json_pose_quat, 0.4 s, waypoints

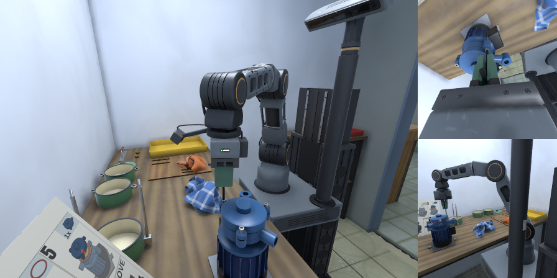R 399 329 237, 0 0 -100, -25 -97 0, 5. Base. Camera 510 679 445, -21 -93 -30, -97 23 -2
{"arm": {"position": [0.399, 0.329, 0.237], "rotation": [0.002, 0.992, -0.128, 0.002], "gripper": 0.005}, "base": [0.000, 0.000, 0.000]}

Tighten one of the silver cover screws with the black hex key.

{"arm": {"position": [0.398, 0.329, 0.237], "rotation": [0.003, 0.836, -0.549, 0.002], "gripper": 0.002}}
